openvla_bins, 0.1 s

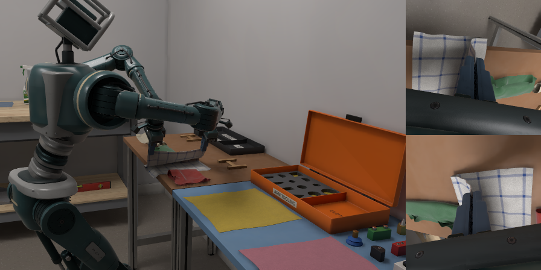R 3 55 1733, -19 80 57, 34 60 -73, 2. L -212 67 1650, -18 80 58, -35 -60 72, 2. Base. Camera 526, 3 -97 -23

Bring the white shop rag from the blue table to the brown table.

129 132 125 133 128 130 2 130 132 125 134 128 130 0 128 128 128
